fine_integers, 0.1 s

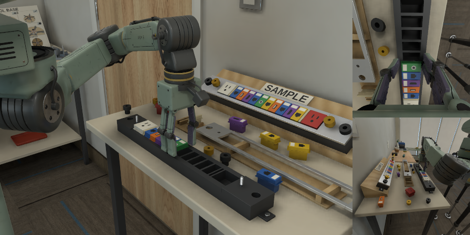R 502 -146 52, 0 0 -100, -100 0 0, 54. Base. Camera 51 -738 438, 55 73 -40, 80 -61 -2
50187,-14602,5196,22264,-22161,7,5364,0,0,0

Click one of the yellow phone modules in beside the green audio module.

50646,-14828,6701,23332,-21034,12,5364,-6,0,0
